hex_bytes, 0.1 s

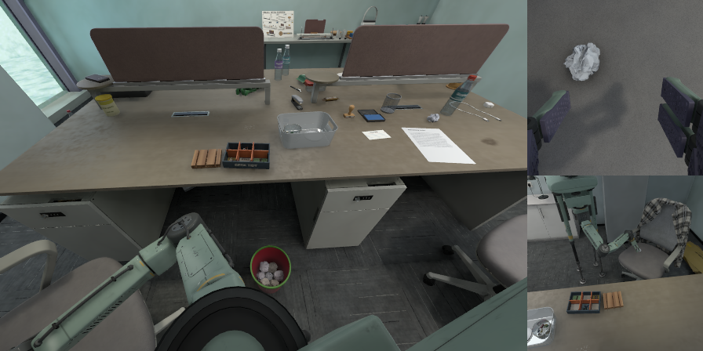R -557 722 -44, -44 89 -11, -26 -1 97, 84. Base. Camera 1336, 0 72 70, 100 0 0

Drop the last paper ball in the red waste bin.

8BA77386684C82D7884DC800800800
